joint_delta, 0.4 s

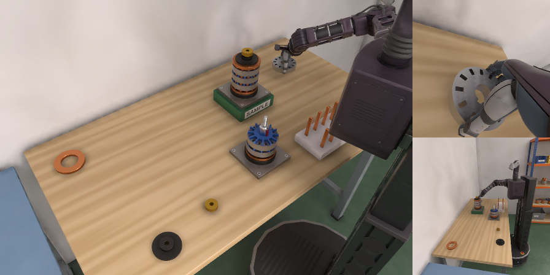R joints 62 72 -87 103 35 -70 107, 476 -410 69, 9 4 -100, 54 -84 1, 81, tips 12 -8 103, 17 99 98, 3 99 99, -11 95 100, -24 93 82. Torso joints 711. Base. Camera -19 752 891, 43 -55 -72, -79 -62 0

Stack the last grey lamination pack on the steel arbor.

R566519551599560397437499t500535501i498484505m502488502r502491503l500500500 B500500500
